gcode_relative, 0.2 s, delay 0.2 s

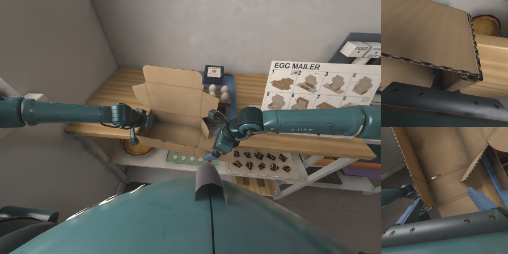R 408 -47 891, 18 37 -91, 95 -31 6, 109. L 513 244 868, 57 -8 -82, 13 99 0, 9. Base. Head 6 50. Camera 105 7 1355, 64 7 -77, 10 -99 0

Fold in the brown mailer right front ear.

T1 G91 G1 X12.1 Y5.7 Z-0.2 A0.0 B0.2 C2.5 S74.2
T2 G91 G1 X0.0 Y0.0 Z0.0 A0.0 B0.0 C0.0 S0.0
